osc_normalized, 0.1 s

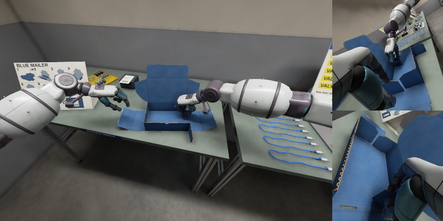R 749 -107 36, 21 0 -98, 41 91 9, 0, tips 23 45 132, 28 63 133, 9 57 76. L 696 232 133, 11 -42 -90, -19 88 -43, 17, tips 22 -31 153, 23 -84 155, 9 -54 93. Base. Camera 198 1 584, 72 0 -70, 0 -100 0

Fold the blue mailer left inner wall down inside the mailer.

[0.000, 0.000, 0.000, 0.000, 0.000, 0.000, 0.99, 0.000, 0.000, 0.000, 0.000, 0.000, 0.000, 0.000, 0.000, 0.000, 0.017, 0.102, -0.088, -0.057, -0.015, -0.082, 0.71, 0.000, 0.000, 0.000, 0.000, 0.000, 0.000, 0.000, 0.000, 0.000, 0.000, 0.000, 0.000]
